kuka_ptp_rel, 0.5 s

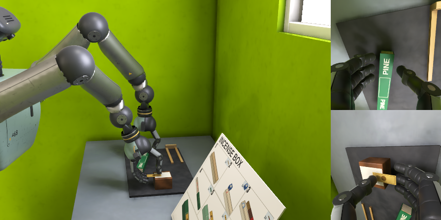R joints 119 -6 -118 100 -55 -1 2, 530 107 60, 41 10 -91, -88 -23 -42, 33, tips 0 -26 145, 23 24 147, 0 25 147, -23 24 147. L joints 136 -14 145 118 35 23 -3, 470 347 51, 0 2 -100, 100 0 0, 40, tips 0 30 145, 23 -28 146, 0 -28 147, -23 -28 147. Torso joints 591. Base. Camera 705 -1079 637, -10 95 -28, 99 11 0

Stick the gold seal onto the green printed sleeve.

R: PTP_REL {A1 0.24, A2 0.27, A3 0.28, A4 0.78, A5 -0.23, A6 -0.13, A7 0.44}
R: GRIP(15.0)
R: SET_thumb({thumb_x 0.0, thumb_y 7.3, thumb_z -0.1})
R: SET_index({index_x 0.0, index_y -7.6, index_z 0.0})
R: SET_middle({middle_x 0.0, middle_y -7.7, middle_z 0.0})
R: SET_ring({ring_x 0.0, ring_y -8.3, ring_z 0.0})
L: PTP_REL {A1 2.50, A2 1.54, A3 -2.08, A4 -7.09, A5 2.76, A6 8.59, A7 -8.96}
SET_torso({t1 1.2})
